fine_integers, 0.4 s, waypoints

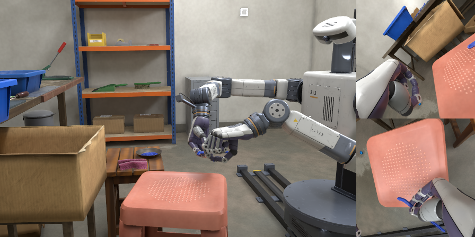R 645 12 562, -2 91 -42, 37 -38 -84, 0, tips 14 40 125, 21 55 126, 4 54 126, -13 51 122, -28 51 109. L 705 183 585, 42 -2 -91, -85 34 -40, 0, tips 18 -41 105, 19 -53 109, 7 -45 64, -10 -43 57, -22 -42 52. Camera 1120 978 898, -36 -91 -20, -93 37 -1
64458,1162,56166,-19745,-3971,-2239,22,1398,3972,12520,2136,5543,12632,427,5445,12567,-1289,5134,12176,-2794,5093,10875,70468,18306,58489,-15860,22757,-3724,0,1775,-4065,10518,1870,-5324,10927,666,-4467,6401,-979,-4267,5683,-2157,-4157,5171

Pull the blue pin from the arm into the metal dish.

64466,787,56170,-19760,-3914,-2276,0,1411,5281,12096,2048,4622,12310,441,5270,12436,-1233,4874,12027,-2781,5080,10869,70568,17815,58481,-15769,22809,-3735,0,1908,-4315,10458,1962,-4861,10575,665,-4406,6640,-984,-4227,5772,-2110,-4113,5271
